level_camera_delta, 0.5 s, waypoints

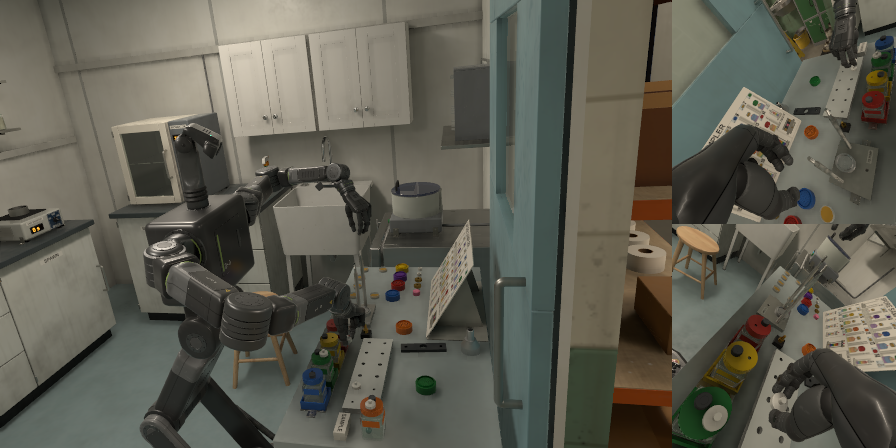R -45 737 1170, 0 100 -1, 32 1 95, 18, tips 15 28 125, 24 60 126, 6 62 125, -10 42 59, -22 41 53. L 19 565 1594, 0 100 0, -60 0 80, 27, tips 15 -26 125, 24 -67 125, 6 -68 125, -10 -40 66, -21 -39 60. Base. Camera 867, -3 32 95, 99 10 0

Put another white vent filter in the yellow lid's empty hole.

R452496568501478500485t502508499i499495499m500498499r500500500l501499500 L500500500500500500501t500500500m500500500r500500500l500500500 B500500500
